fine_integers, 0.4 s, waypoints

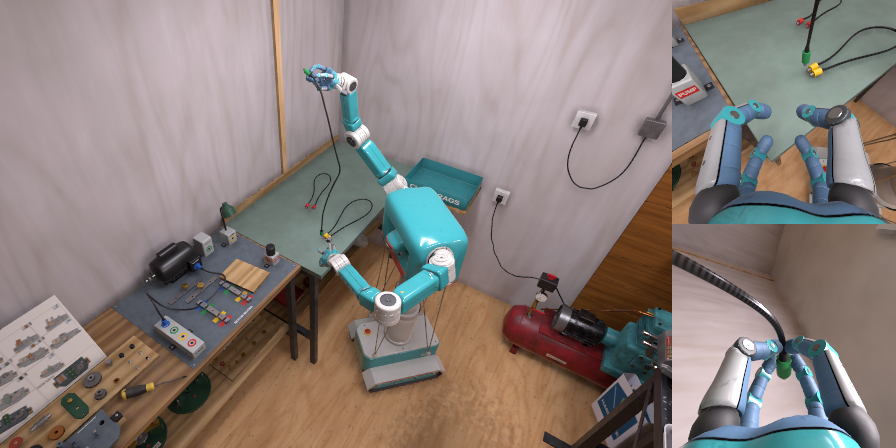R 470 -245 1706, 78 52 35, -1 -55 83, 14, tips 0 -11 121, 9 0 122, 0 17 124, -18 0 123. L 455 -30 976, 10 -84 -53, -66 -46 60, 42, tips 0 27 123, 27 0 123, 0 -28 123, -28 0 123. Base. Camera 745 1172 2226, -20 -73 -65, -97 24 4
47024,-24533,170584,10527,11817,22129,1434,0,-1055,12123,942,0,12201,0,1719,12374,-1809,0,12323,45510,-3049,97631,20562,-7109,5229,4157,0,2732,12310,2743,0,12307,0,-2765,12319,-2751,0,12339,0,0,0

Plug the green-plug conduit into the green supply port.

48938,-19572,170491,10374,12968,23013,13,0,1017,10728,-1831,0,9887,0,-2020,9690,1778,0,9746,45471,-3054,97634,20564,-7116,5232,4155,0,2741,12309,2752,0,12302,0,-2776,12314,-2761,0,12334,-1,1,3
